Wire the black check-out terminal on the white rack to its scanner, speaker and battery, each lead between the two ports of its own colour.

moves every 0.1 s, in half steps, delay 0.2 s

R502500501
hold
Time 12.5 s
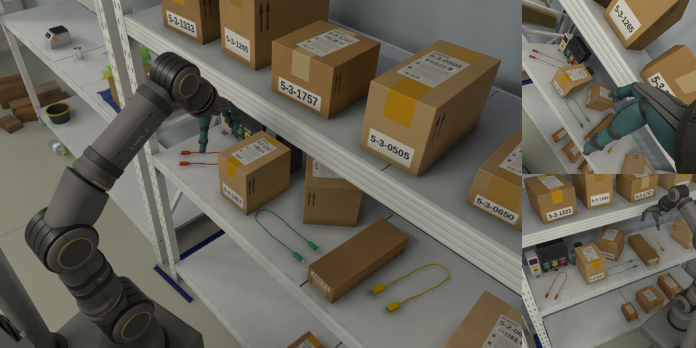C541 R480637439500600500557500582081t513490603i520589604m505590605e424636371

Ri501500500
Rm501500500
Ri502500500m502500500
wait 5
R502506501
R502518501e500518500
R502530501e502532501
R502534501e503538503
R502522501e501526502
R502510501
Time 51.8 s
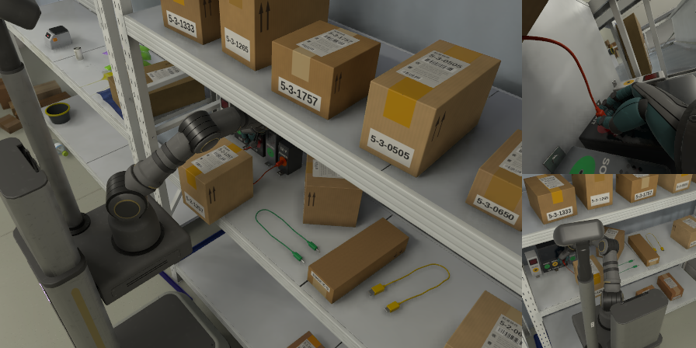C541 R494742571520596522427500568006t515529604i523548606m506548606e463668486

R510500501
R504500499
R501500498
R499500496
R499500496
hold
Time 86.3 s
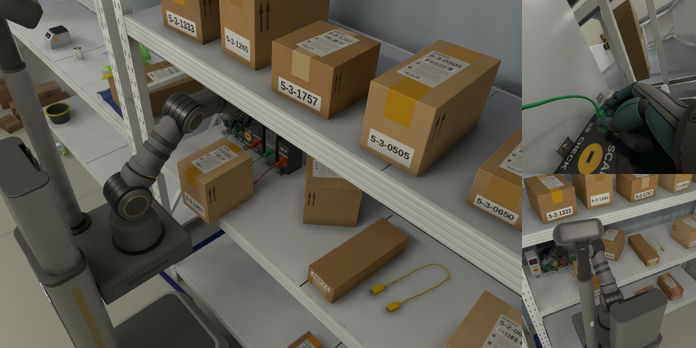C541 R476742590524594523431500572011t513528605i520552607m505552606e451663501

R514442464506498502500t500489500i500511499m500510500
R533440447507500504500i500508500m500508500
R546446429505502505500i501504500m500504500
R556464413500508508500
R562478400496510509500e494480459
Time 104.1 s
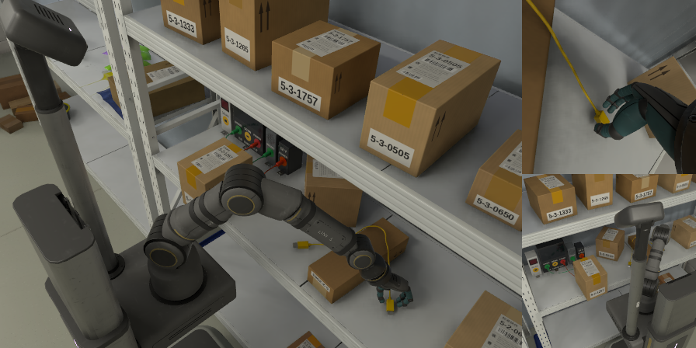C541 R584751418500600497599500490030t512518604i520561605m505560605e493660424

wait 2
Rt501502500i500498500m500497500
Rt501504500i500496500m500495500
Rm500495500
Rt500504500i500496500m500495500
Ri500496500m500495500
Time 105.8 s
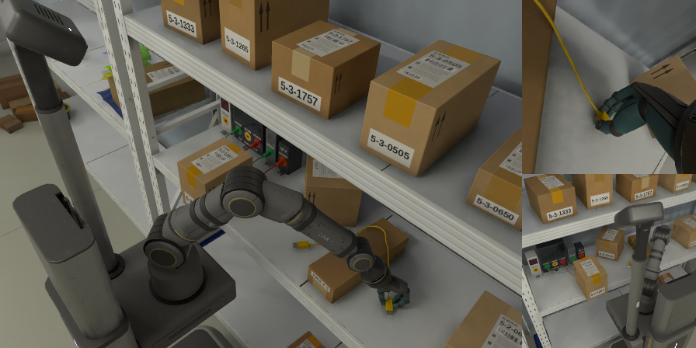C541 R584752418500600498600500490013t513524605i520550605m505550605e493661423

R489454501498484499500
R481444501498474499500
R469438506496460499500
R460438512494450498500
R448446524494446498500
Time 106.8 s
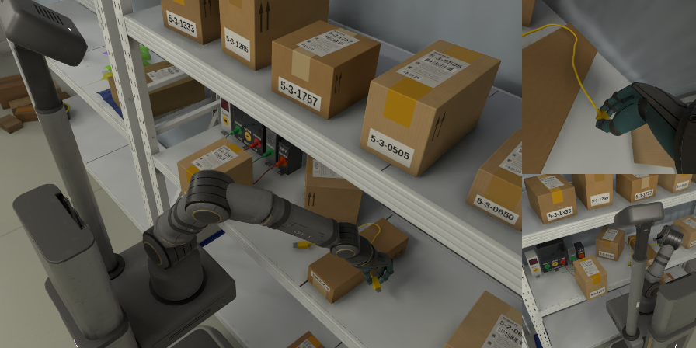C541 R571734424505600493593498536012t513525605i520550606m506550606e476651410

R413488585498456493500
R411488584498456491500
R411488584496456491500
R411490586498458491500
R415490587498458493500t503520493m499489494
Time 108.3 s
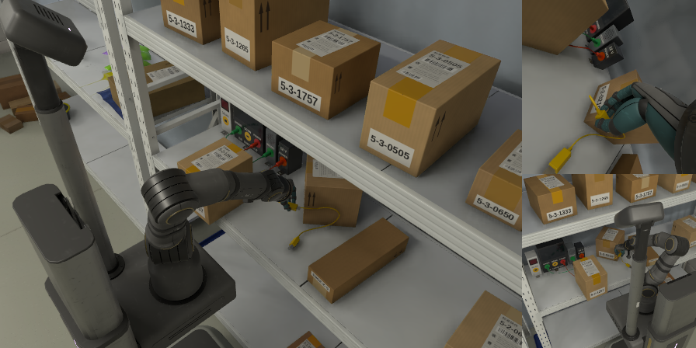C541 R519729488526596505522489597012t514525605i520550606m505549605e462647407

R459500607498458499500
R471496608495452503500
R480494608491446504500
R483494609487444503500
R481494609485444502500
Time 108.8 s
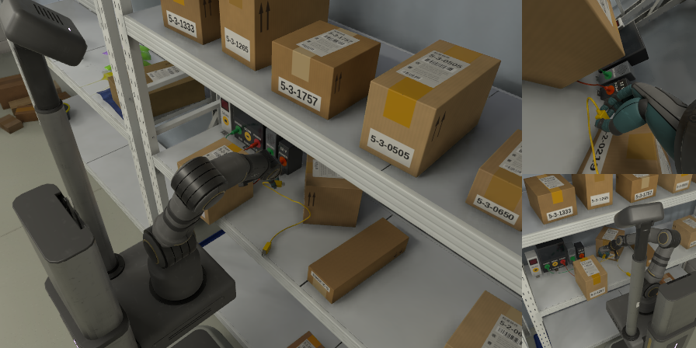C541 R511729509524596512494489599012t514525605i520550606m505549605e474648416

R474496607487450501500t499520493
R462498604489456501500
R448498602494466500500
R436498601496470499500
R430498599498474499500
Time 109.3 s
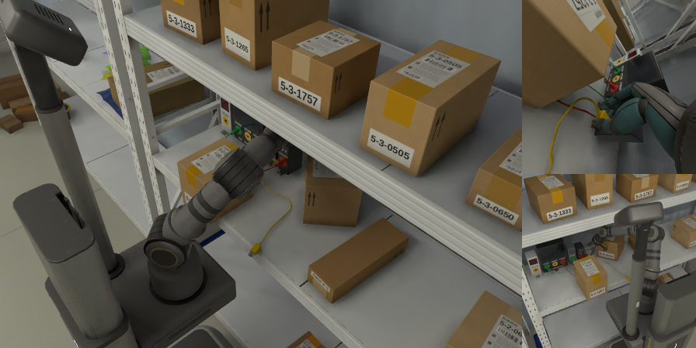C541 R505728536517598510453499588012t513525605i520550606m505549605e492659439

R429500597499476498500
R431502597501478498500
R435506597503480497500
R444518595508484494500
R452530589511490490500
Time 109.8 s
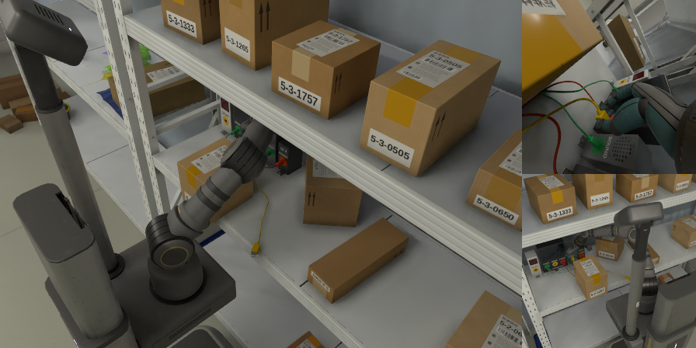C541 R491729556516598511438502579012t513525605i520550606m505549605e491666456

R464544575513496489500
R474552557513502491500
R484552535510502494500
R491544518507502496500
R496528509
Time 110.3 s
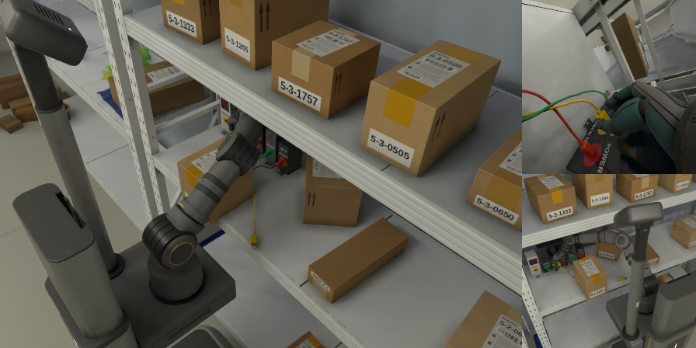C541 R481736575521596518433501574012t513525605i520550606m505549605e487675472

R500516506
R503506505
hold
hold
hold
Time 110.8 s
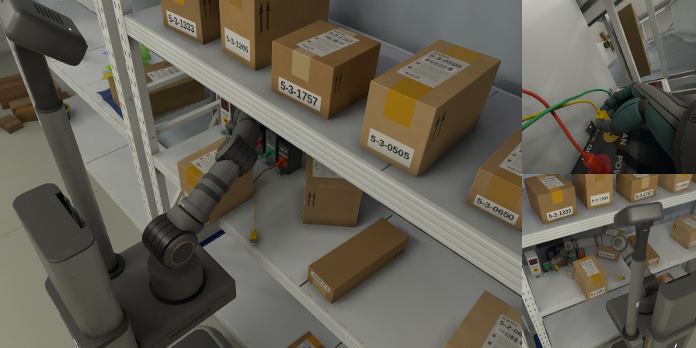C541 R480743578523595521434500575012t513525605i520550606m505549605e486678475

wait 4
R502498499
hold
hold
R504498501499498504500
R507498504498498506500
R511498507
R513498507501498502500
R511498507
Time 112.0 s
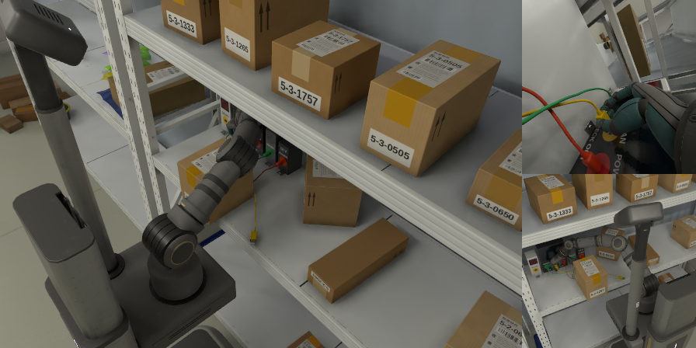C541 R481743578521595521433499574012t513525605i520550606m505549605e487680475

R509500504
R507498504500500500500
hold
hold
hold
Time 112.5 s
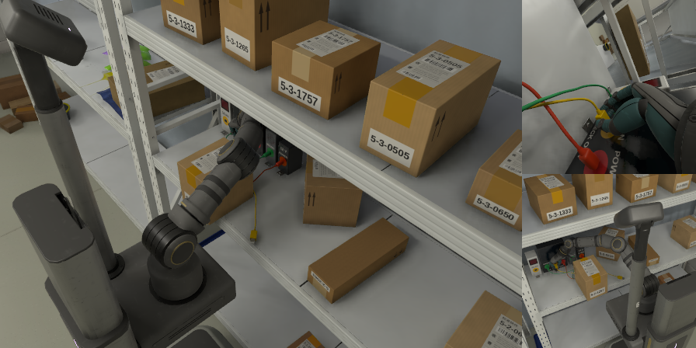C541 R482743580520596521432498573012t514525605i520550606m505549605e487682476

R512500501500492500500t501529488i498487495m499484492
R516502500500486500500t503537481i497483492m498481488
R522502502500486500500t503537480i497482492m500481488
R524502504t502537480i497481491m501481488
R525502507m499480488
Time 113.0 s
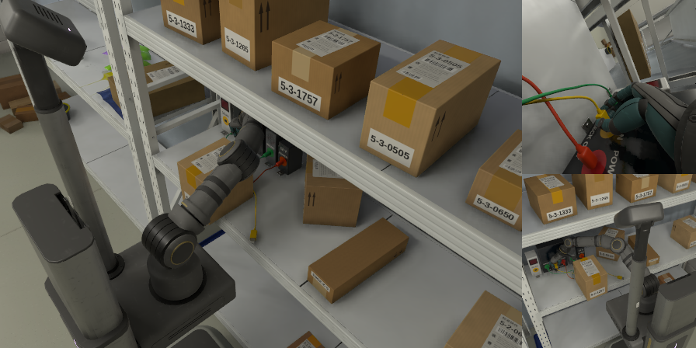C541 R483743580518596521428498569011t514526605i518551605m504549605e487684477

R527502507
Ri491485494
Rt503539478i491485493m498482490
hold
Rt503537479i494481491m498481490
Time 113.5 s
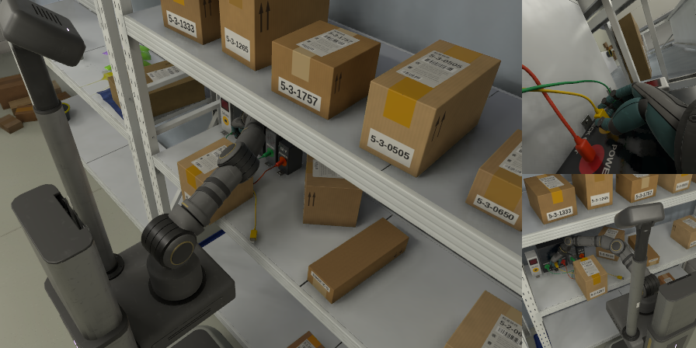C541 R484742580517596522426498568011t516526604i523550605m506550605e487687478

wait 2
Ri490483492
hold
R515502506
R514502508
R514502510
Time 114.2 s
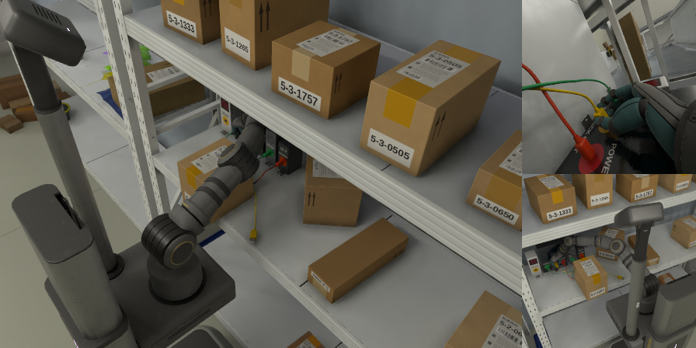C541 R485742580518596522426498568011t517526604i527549605m506550605e487687478

hold
R514504510
R514504508502502499500
hold
hold
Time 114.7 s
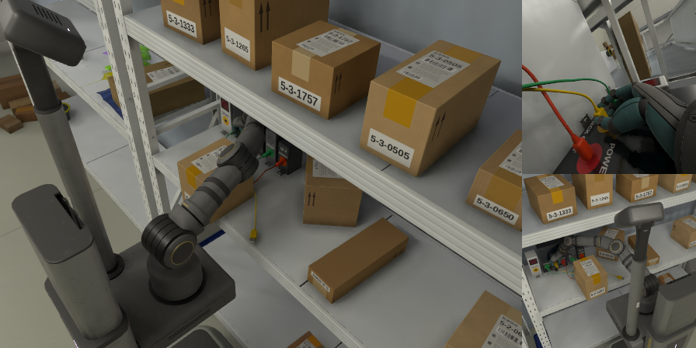C541 R485742581518596522427498568011t518526604i526550605m506550605e487687479

hold
R508502500
R505500497
R503500495
R500500494
R500500494
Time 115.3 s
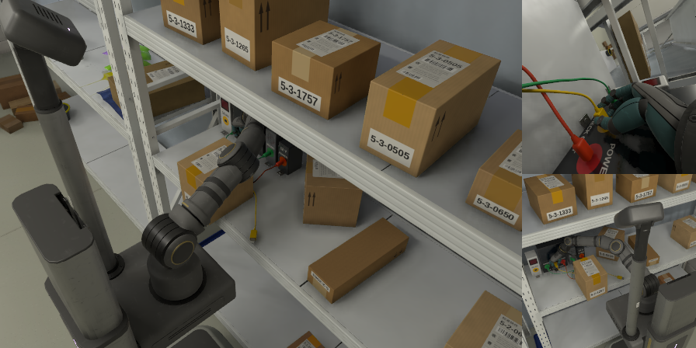C541 R485742581518596522427498568011t518526604i526550605m506549605e487687478

hold
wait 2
R503498497t501521492i495491496m499490495
R503496497t501500500i500499500m500499500
Rt500499500i500501500m500501500
R501492496t500499500i501501500m500501500
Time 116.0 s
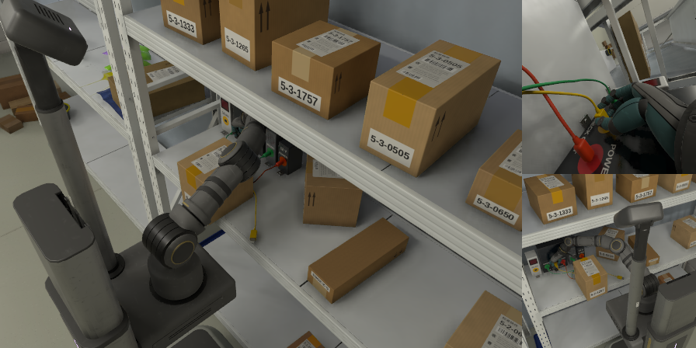C541 R485742581518596523427498568011t516526604i526550605m505550605e487686477

R498484491t500499499i500502499m500502499
R496472484500502500500t500498499i500503499m500502499
R499454471498506501500t498493500i498508500m500508499
R505444456498510501500t497493500i497509500m500509500
R520440433496514501500
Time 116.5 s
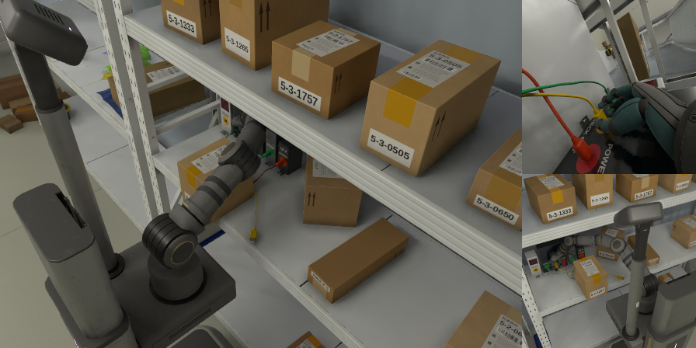C541 R484740580518596523427498569017t516523604i526553605m505553605e488684476

R533444416496518501500t498498500i496503500m500503500
R545458400498520501500
R550474391499520502500i497500500
R554490384499518502500
R555500380499516502500
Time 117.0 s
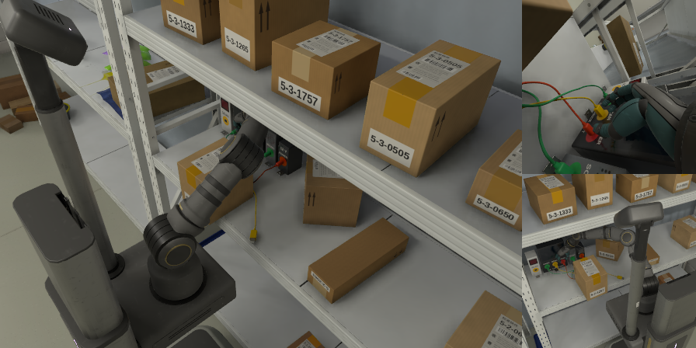C541 R489728565520596519435499576032t513517604i522562605m505562605e490668461

R557504379499516502500
R557506379500518500500
R554506382501522502500
R552506383503528505500
R547506386506536510500
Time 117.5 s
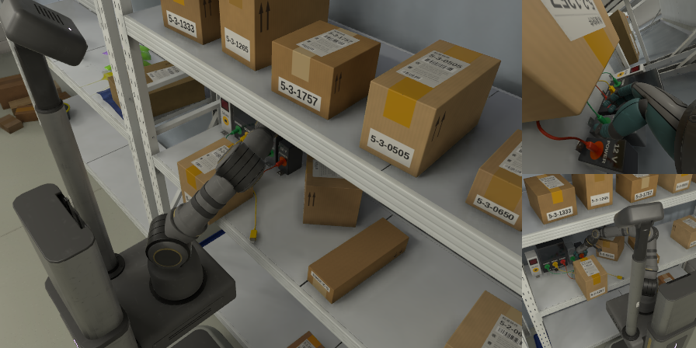C541 R502728536522596516448498585032t513517604i520562605m505562605e489656433

R544506388507546512500
R542506389509554515500
R542506389508558517500
R541506391507560519500
R541506393506560518500
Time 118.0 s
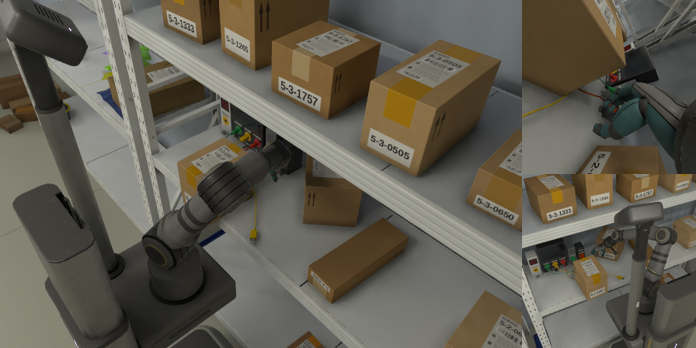C541 R511729513520597515474491596032t513517604i520562605m505562605e482653416

R538506394502562517500
R538506394498562516500
R538506396494562515500
R539506399492562516500
R541506401492560516500
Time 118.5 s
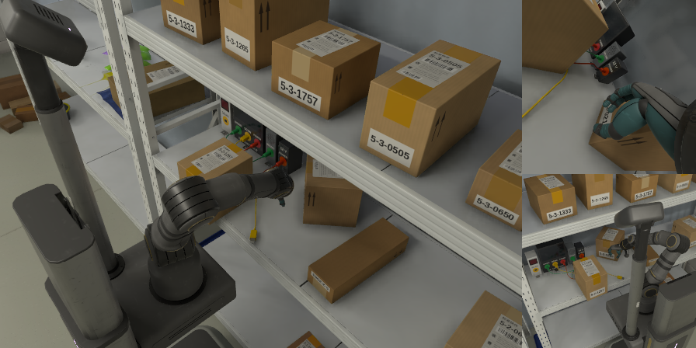C541 R519730489513599511522486597032t513517604i520562605m505562605e467650404

R542506404496560515500
R547506407500562515500
R552506412507562514500
R557506418511562513500
R558506422514560510500
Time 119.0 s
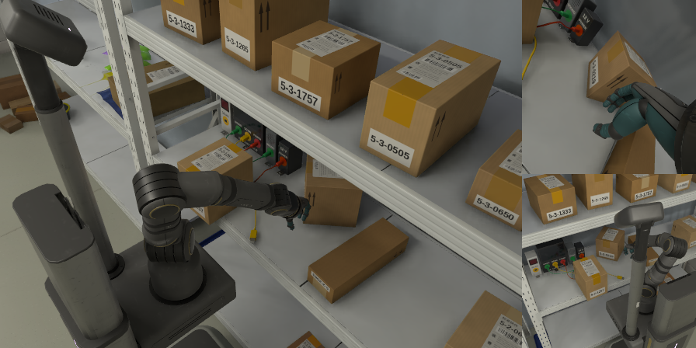C541 R528732464503600504569495573032t513517604i520562605m505562605e453645409

R560506423514560510500
R559506425516560510500
R559506427516560510500
R556506430514556508500
R547506440513548507500
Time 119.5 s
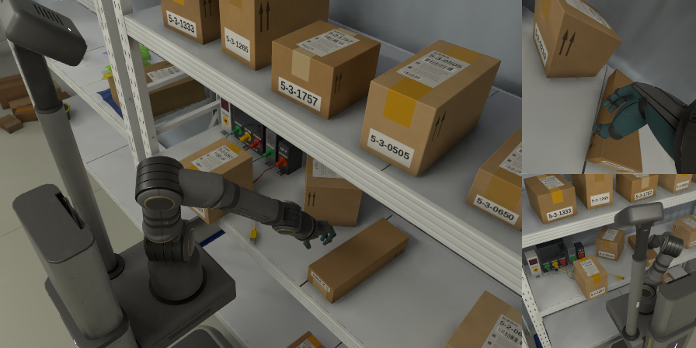C541 R539733449498599514593496537032t513517604i520562605m505562605e455644412

R537504454509538504500
R522502471505524503500
R512502487501512502500
hold
R502500501500502500500
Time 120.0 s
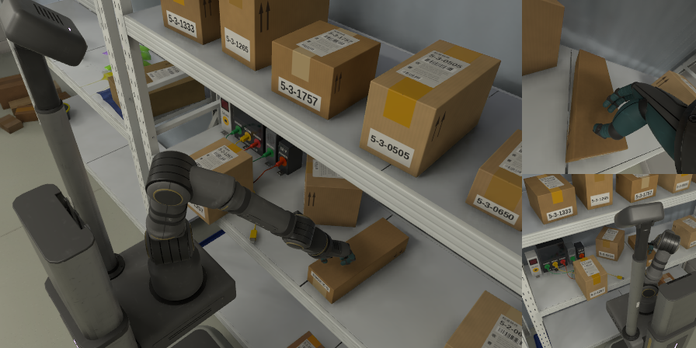C541 R549734436500597524600500503032t513517604i520562605m505562605e459644415

R500500500
hold
hold
hold
hold
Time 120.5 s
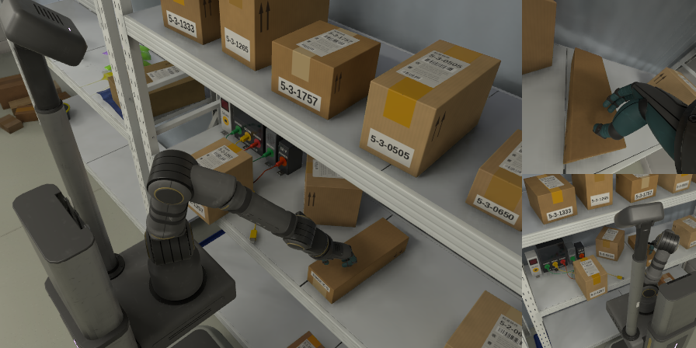C541 R549734436500597524600500501032t513517604i520562605m505562605e460644416

R501500502
R501502502
R501502502
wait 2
B500501500
B499507500
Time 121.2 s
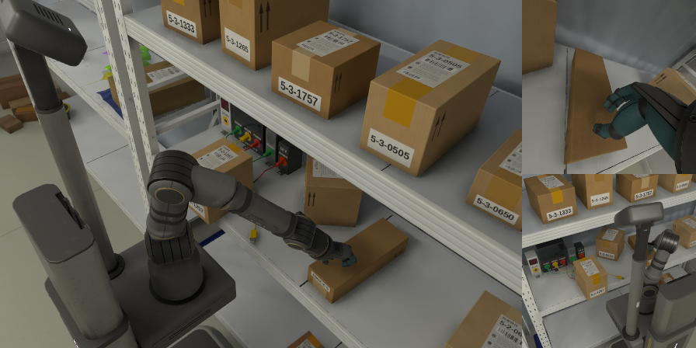C541 R549735436500597524600500501032t513517604i520562605m505562605e460644415

B497517500
B494530500
B492541500
B491551501
B489558501
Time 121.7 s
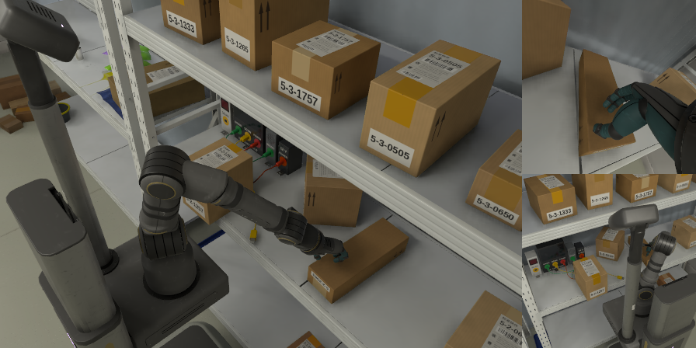C541 R542735441499597524600500501032t513517604i520562605m505562605e455644420

B488563501
B488564500
B489563500
B489560500
R502500501 B490554501
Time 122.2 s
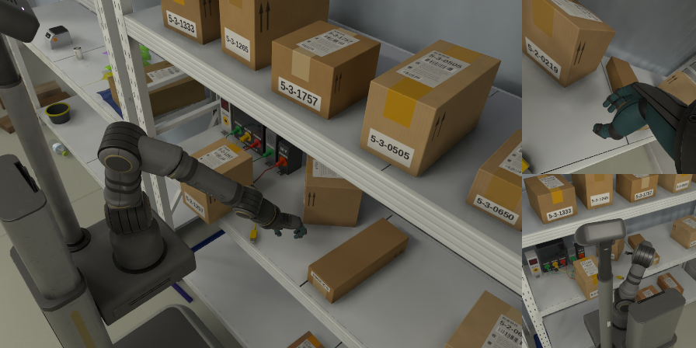C541 R517735462500597524600500501032t513517604i520562605m505562605e430644439

B491546501
B493536500
B496524500
B498511500
hold
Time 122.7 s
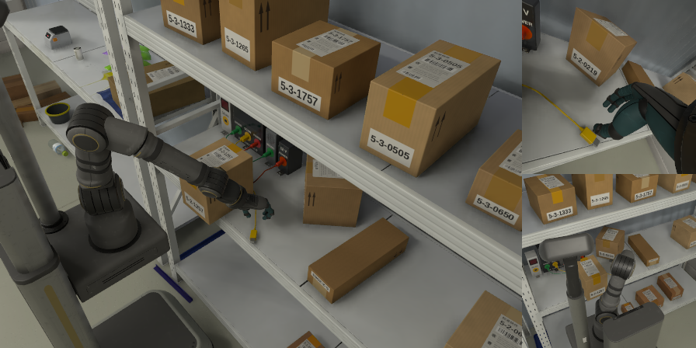C541 R497734478500597524600500502032t513517604i520562605m505562605e409644456

hold
hold
hold
R501516498
R501536496
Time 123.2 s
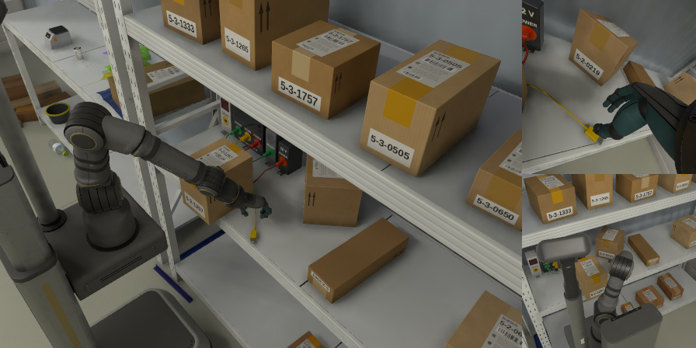C541 R496735478500597524600500502032t513517604i520562605m505562605e407644458

R502558494
R504568493500498500500
R502570492
R501562496
R501546498
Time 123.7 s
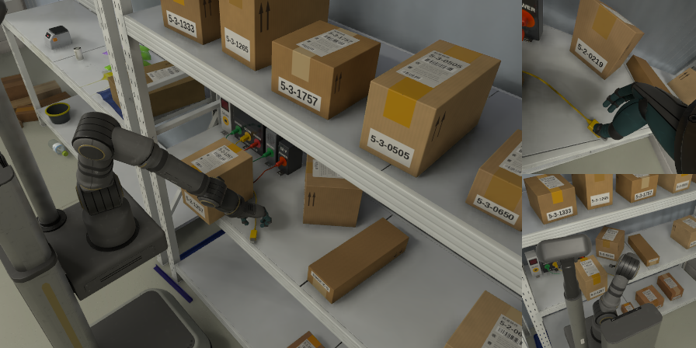C541 R496745477499597524600500502032t513517604i520562605m505562605e412647452

R500530500
R500516500
hold
hold
Rm500501500
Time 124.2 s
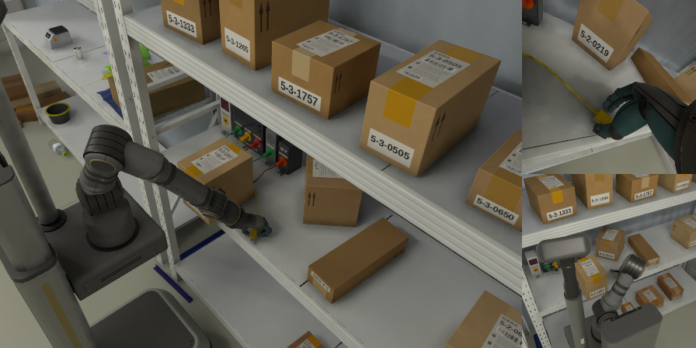C541 R496753477499597524600500502032t513517604i520562605m505562605e419651447

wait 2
Rt499504500i500496500m500496500
hold
Rt500504500m500496500
Rt500504500i500496500m500496500
Rm500496500
Rt500503500i500497500m500496500
Rt500504500i500496500m500496500
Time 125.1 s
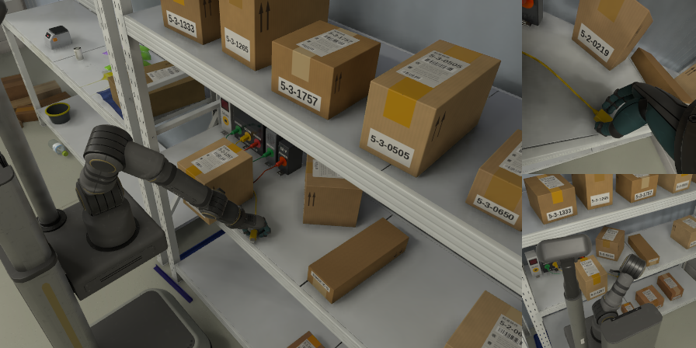C541 R496753477499597524600500502023t513522604i520557605m505557605e419651447

Rm500496500
Rt500499500i500498500m500496500
Rt500501500i499500500m500501500
Rt501508498i499497499m500498499
Rt501516495i499494498m500495497
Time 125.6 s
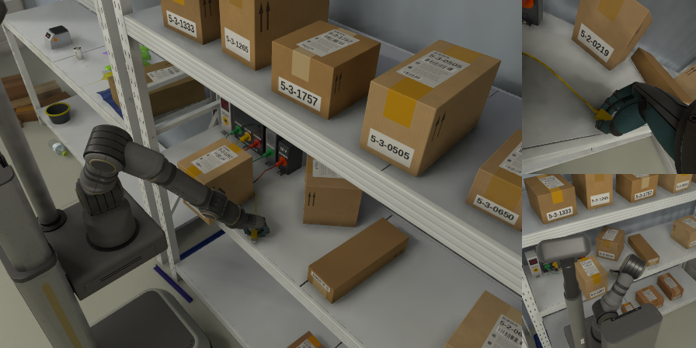C541 R496753477500597524600500502017t513523605i520554605m505552605e419651447

Rt502520493i499491497m499492496
Rt502517494
R504496501500498500500i499491497m499491496
R510486503500494500500m500492497
R521478508500486500500
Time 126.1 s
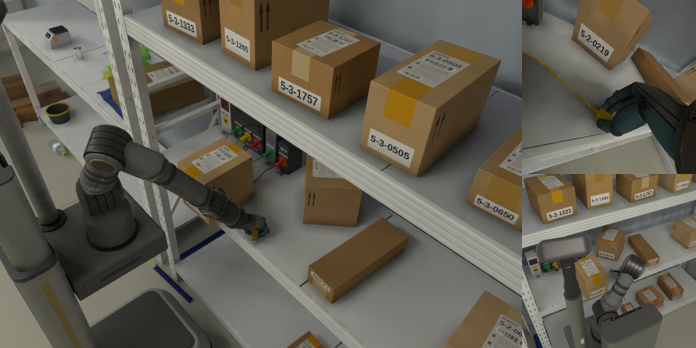C541 R496753477499597524600500502014t513526604i520553605m505552604e419651447

R534476513500474500500
R551482520500462500500
R566490524500450500500
R574496526500444500500
R572502525500444500500
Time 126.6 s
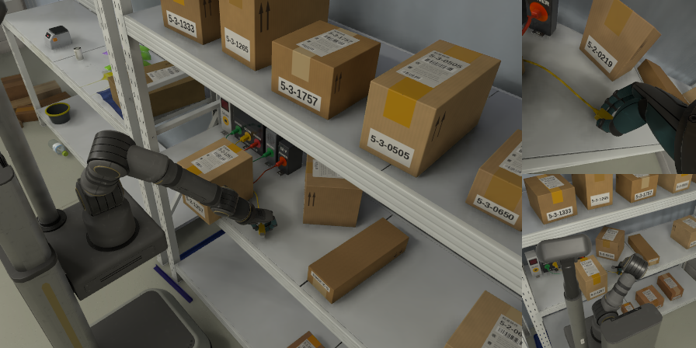C541 R503749479495597524598500520014t513526604i520553605m506552605e421653445

R562508523500450500500
R549514519500462500500
R534516513501474498500
R519518507
R508514502
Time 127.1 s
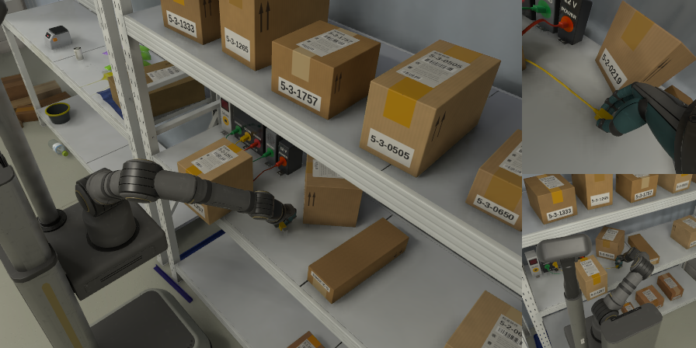C541 R517750484486597520583501555014t513526604i520553605m506552605e435668439

R502510501
R499504502500500500500
hold
hold
hold
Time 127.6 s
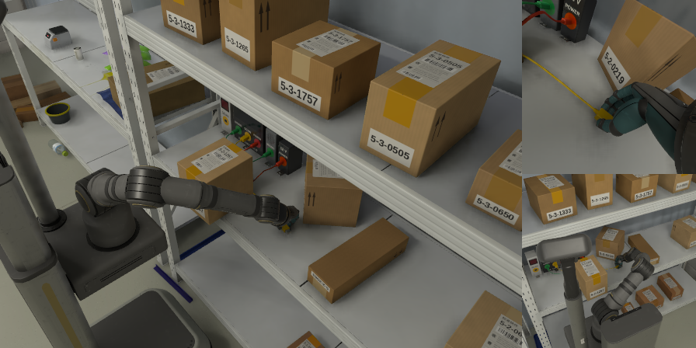C541 R518753484486597520581500558014t513526604i520553605m506552605e438672439

R500498500t501508498i499495499m500496499
R500496500t499500500i500499500m500499500
Rt500499500i500501500m500501500
R500494500t500499500i500502500m500502500
R500488500t500499500i500503500m500502500
R500478500496500499500t500498500i500503500m500503500
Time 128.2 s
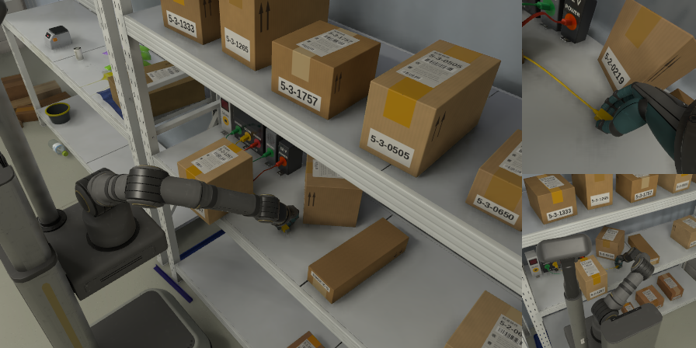C541 R518752484486597520581500558018t513524604i520555605m506554605e438671439

R499470502491502496500t500494500i500506500m500506500
R499466504486504492500i500504500m500506500
R499468504477506486500t500495500i500503500
R498476506468510479500
R496482507461512475500i500501500
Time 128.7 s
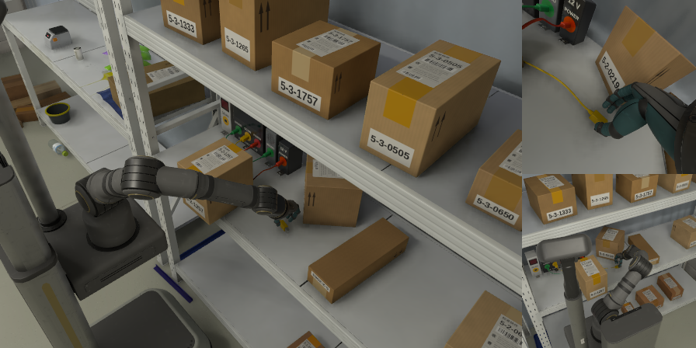C541 R518747484489598514582501557029t512519604i520560605m506560605e436667441

R496488507457512474500
R494492507459510475500
R494498507462510478500
R495502505472508482500
R497504505479506486500
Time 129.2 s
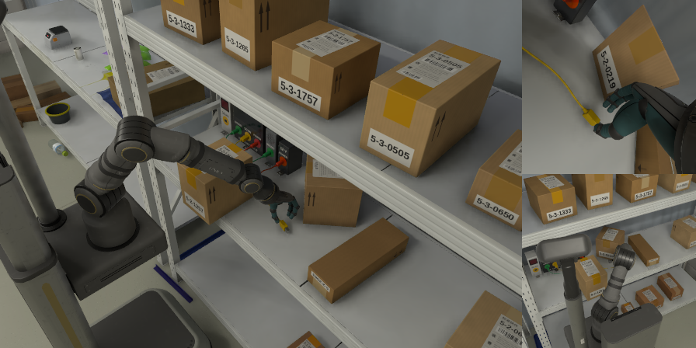C541 R518745485507599485587501550031t512517604i520561605m506561605e431654459

R500504500
R504506499
hold
R504504499
hold
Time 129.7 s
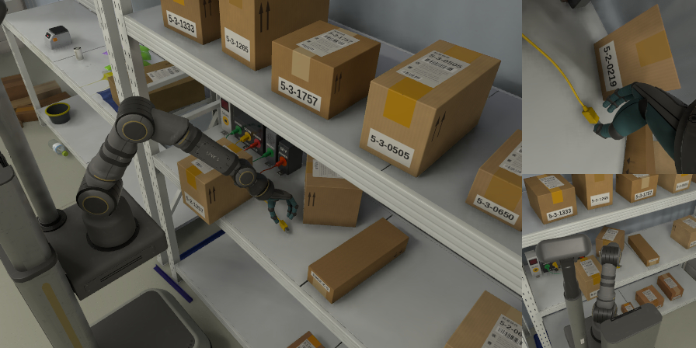C541 R518745485514595473588500547031t512517604i520561605m506561605e428651474

hold
hold
R499510504499496498500t500502500i500498500m500497500
R498522508497492497500i500499500m499499500
R498530508497490497500t501508499i500496500m499496499
R500530506498494499500t500503500m500497500
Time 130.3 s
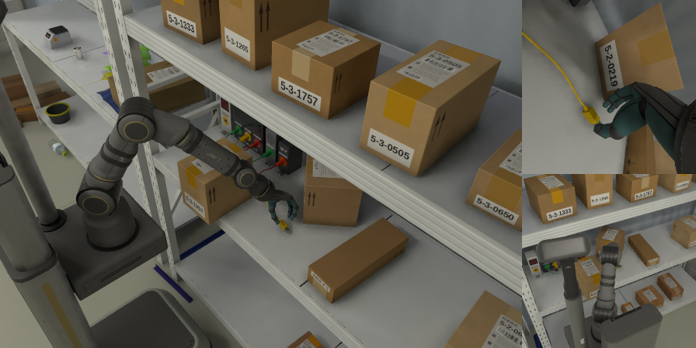C541 R518747485515595472587500549029t512518604i520560605m506560605e429652475

R503522505t500505499m500497499
R507514506t500499500m500499500
R511504505t500503500i500498500m500498500
R513498506t501510498i499494499m500495499
R513494507t500500501i500499500m500499500
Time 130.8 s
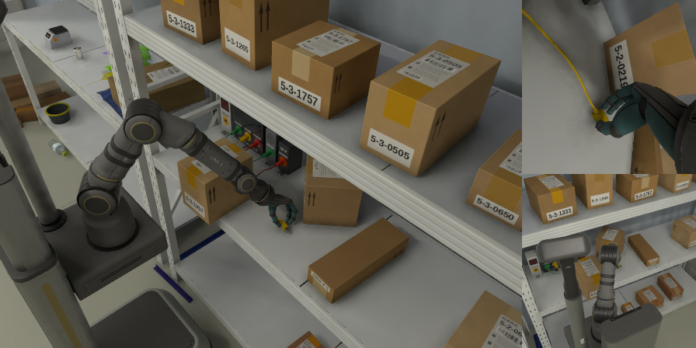C541 R518752486516595472586500551022t513523604i520557605m505557605e432653476

R513494507t500497501i500501500m500502500
R513496507m500503501
R511498505
hold
Rt500499500
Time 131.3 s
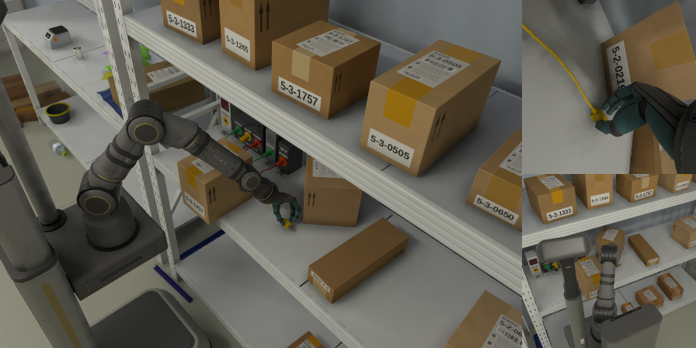C541 R521751488516595472586500551021t513523604i520556605m505556605e433654477

hold
hold
hold
hold
R500498500
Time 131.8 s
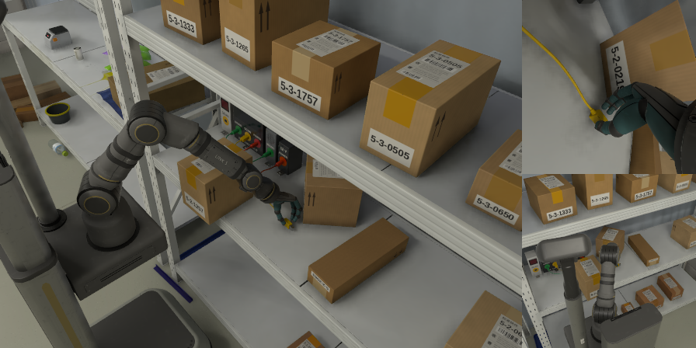C541 R522751488516595472586500551022t513522604i520556605m505557605e434655477

hold
hold
hold
R497492495500494500500t500497500i500503500m500503500
R494482490500490500500t500495500i500505500m500505500
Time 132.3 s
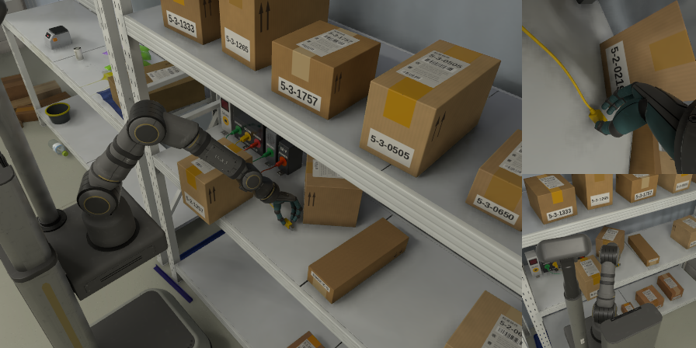C541 R522751488516595472586500551022t513522604i520556605m505557605e434655477

R488478482500488500500
R482480481500490500500
R478490482
R479500486
R486508490
